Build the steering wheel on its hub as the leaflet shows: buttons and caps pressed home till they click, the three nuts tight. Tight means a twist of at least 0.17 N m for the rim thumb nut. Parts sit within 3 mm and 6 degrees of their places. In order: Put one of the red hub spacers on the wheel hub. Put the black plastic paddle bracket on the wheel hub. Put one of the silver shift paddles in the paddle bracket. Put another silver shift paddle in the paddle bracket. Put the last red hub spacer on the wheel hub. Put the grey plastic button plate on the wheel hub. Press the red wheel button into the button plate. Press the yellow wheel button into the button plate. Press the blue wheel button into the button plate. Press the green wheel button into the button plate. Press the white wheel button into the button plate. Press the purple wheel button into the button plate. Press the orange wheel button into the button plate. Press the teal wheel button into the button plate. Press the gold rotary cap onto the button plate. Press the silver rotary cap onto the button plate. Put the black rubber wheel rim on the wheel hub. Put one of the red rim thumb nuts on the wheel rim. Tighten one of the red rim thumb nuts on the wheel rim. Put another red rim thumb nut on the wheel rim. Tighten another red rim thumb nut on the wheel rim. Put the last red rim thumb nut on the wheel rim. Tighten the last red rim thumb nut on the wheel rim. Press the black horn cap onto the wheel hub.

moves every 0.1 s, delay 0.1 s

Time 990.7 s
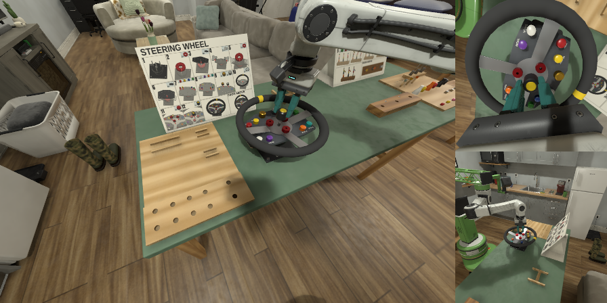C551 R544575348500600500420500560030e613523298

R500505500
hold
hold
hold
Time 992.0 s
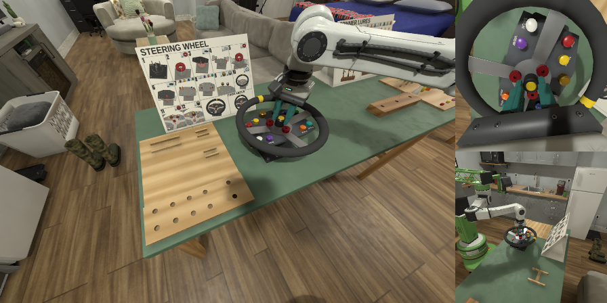C551 R544581348500600500420500560030e614527297

R500505500
R500507500
hold
R500506500
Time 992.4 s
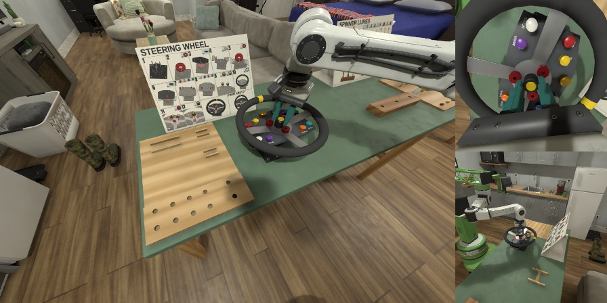C551 R544582348500600500420500560030e614528298

hold
hold
R500503500
R500501500500500500514
R500500500500500500511
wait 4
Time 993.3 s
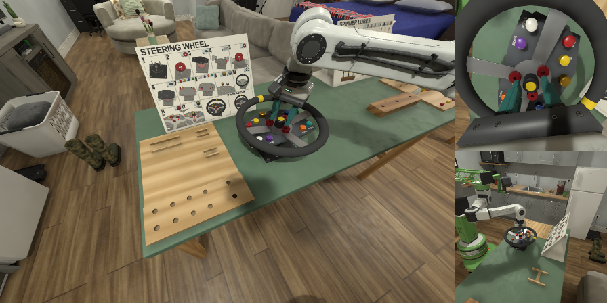C551 R544582348500600500420500561044e614528297

R500498500
R500490500
R499480499e498485501
R496466498e497477501
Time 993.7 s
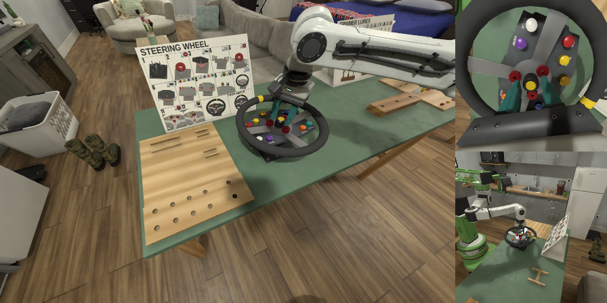C551 R544581348500600500420500560041e614527297

R493455497e494472502
R489451495e491471503
R486454494e490473503
R486465494
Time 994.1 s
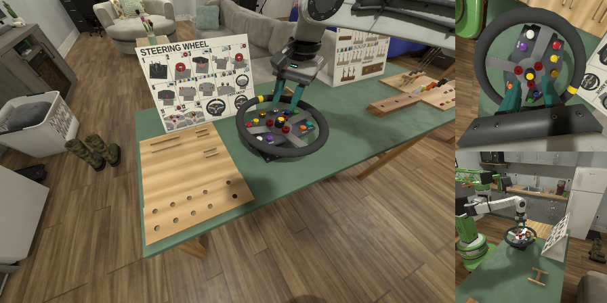C551 R541564347500600500420500561041e611517298

R490477496
R496489498
hold
hold
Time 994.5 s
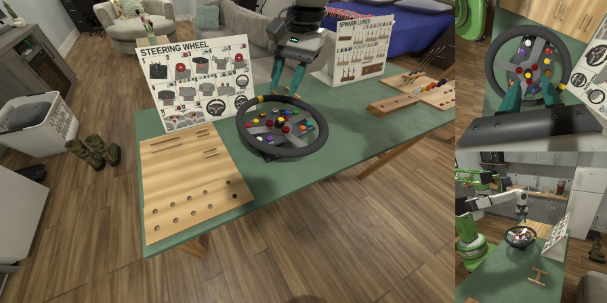C551 R537554345500600500420500561041e608511299

hold
hold
hold
hold
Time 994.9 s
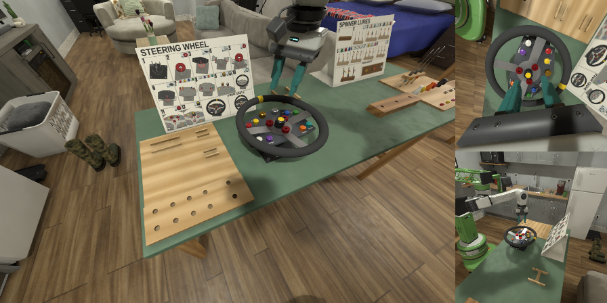C551 R537554345500600500420500560041e608511299

hold
hold
hold
hold
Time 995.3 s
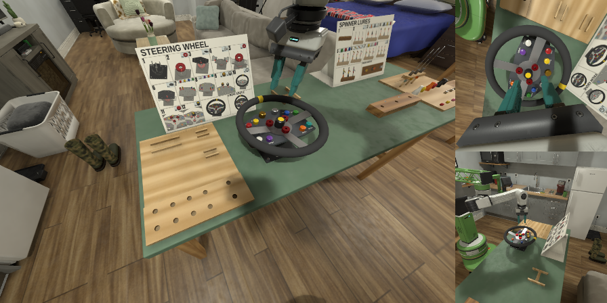C551 R537554345500600500420500560041e608511299

done
